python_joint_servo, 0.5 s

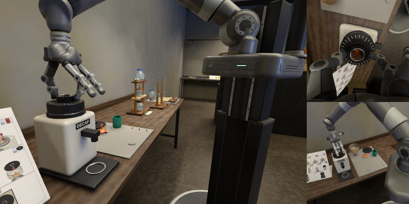R joints 40 53 28 77 -45 66 -160, 670 -251 288, 0 0 -100, -72 69 0, 66, tips 0 -46 175, 30 124 157, 0 43 178, -30 124 157. Torso joints 913. Base. Camera 712 381 388, -54 -81 -21, -84 55 3
arm.servo_j([0.694, 0.933, 0.494, 1.344, -0.789, 1.153, -2.796])
arm.gripper.move(0.066)
arm.move_thumb(0.000, -0.046, 0.175)
arm.move_index(0.030, 0.124, 0.157)
arm.move_middle(0.000, 0.043, 0.178)
arm.move_ring(-0.030, 0.124, 0.157)
torso.move(0.913)
base.move(0.000, 0.000, 0.000)

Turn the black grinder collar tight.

arm.servo_j([0.695, 0.931, 0.494, 1.347, -0.787, 1.149, -2.792])
arm.gripper.move(0.045)
arm.move_thumb(0.000, -0.034, 0.174)
arm.move_index(0.030, 0.120, 0.160)
arm.move_middle(0.000, 0.026, 0.175)
arm.move_ring(-0.030, 0.120, 0.161)
